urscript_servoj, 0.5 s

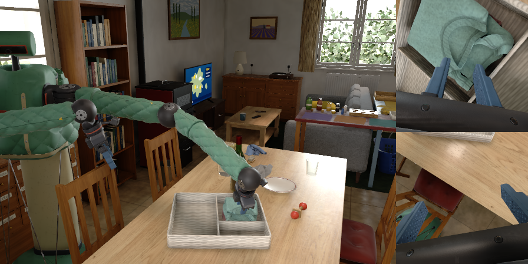R joints 88 -18 -81 74 90 -77 -14, 580 544 344, -10 36 -93, 96 27 0, 108. L joints 80 73 -106 41 92 -97 68, 529 1056 96, -51 -2 -86, 85 18 -50, 35. Torso joints 703. Base. Camera 1749 800 811, -95 6 -30, 6 100 0
servoj([1.5352, -0.3199, -1.4085, 1.2976, 1.5743, -1.3447, -0.2433]) # right
rq_move(5) # right
servoj([1.4005, 1.2822, -1.8572, 0.7235, 1.6033, -1.6857, 1.1873]) # left
rq_move(175) # left
set_torso([0.703])
set_base([0.000, 0.000, 0.0000])

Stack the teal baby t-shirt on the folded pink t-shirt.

servoj([1.3864, 1.2648, -1.8736, 0.7255, 1.5309, -1.6976, 0.9398]) # left
rq_move(181) # left
set_base([0.000, 0.000, -0.0001])
